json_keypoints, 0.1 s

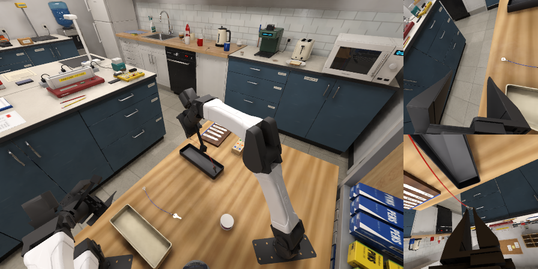R 508 -6 137, 51 32 -80, -51 86 2, 10. L 283 307 120, 83 -9 -55, -46 -68 -57, 75. Camera -76 -9 654, 75 -8 -66, -10 -99 0
{"right": {"points": [447.2, -44.0, 233.2, 515.7, -18.7, 136.8, 500.0, 7.3, 137.3]}, "left": {"points": [184.0, 317.9, 186.7, 261.6, 274.5, 93.1, 305.2, 339.1, 147.5]}}

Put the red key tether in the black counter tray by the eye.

{"right": {"points": [464.9, -31.8, 206.4, 532.4, -6.8, 109.4, 518.5, 17.3, 109.9]}, "left": {"points": [184.1, 317.9, 186.7, 261.6, 274.5, 93.1, 305.2, 339.0, 147.5]}}
